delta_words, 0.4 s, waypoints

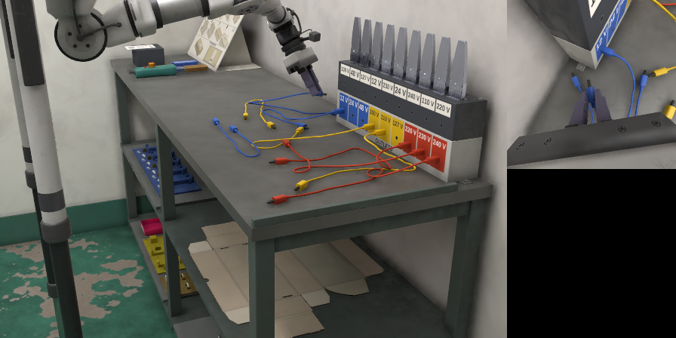R 172 412 1678, 45 86 -25, -50 1 -87, 14. Base. Camera 489, 0 36 93, 100 1 0

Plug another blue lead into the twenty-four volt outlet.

R right 12 down 8 near 109 tipnear 2 ccw 31 tipright 7 close 13
